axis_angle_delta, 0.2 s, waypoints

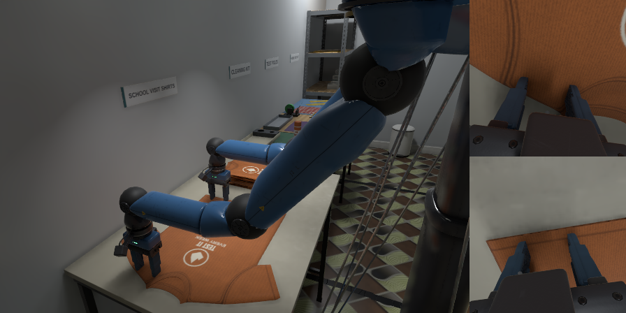R 614 -183 20, 0 0 -100, -100 -1 0, 53. L 613 246 17, -1 0 -100, -100 -1 1, 53. Base. Camera 79 704 619, 42 -83 -37, -90 -44 -3

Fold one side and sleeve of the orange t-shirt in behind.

right position: 0.0 0.0 -0.3; rotation: -0.59 -0.36 0.72 0.9
left position: 0.0 0.0 -0.5; rotation: -0.17 -0.64 0.75 0.8; gripper: 5.0
base: 0.0 0.0 0.0
